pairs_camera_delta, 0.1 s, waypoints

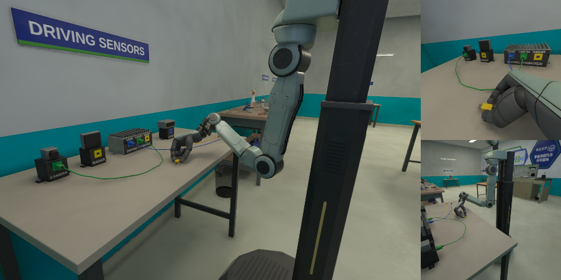R -149 88 935, -20 88 -43, -96 -9 26, 8, tips 21 36 149, 21 73 150, 8 52 90, -13 49 79. Base. Camera 351, 3 -96 -26

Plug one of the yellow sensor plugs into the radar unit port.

position x=+0 y=+1 z=+0 rotation rx=+0.0 ry=+1.0 rz=+0.5 grip=-8 thumb thumb_x=-2 thumb_y=+8 thumb_z=-1 index index_x=+0 index_y=-5 index_z=+0 middle middle_x=+0 middle_y=+0 middle_z=-1 ring ring_x=+0 ring_y=+0 ring_z=+0 | base forward=+0 left=+0 turn_left=+0.0
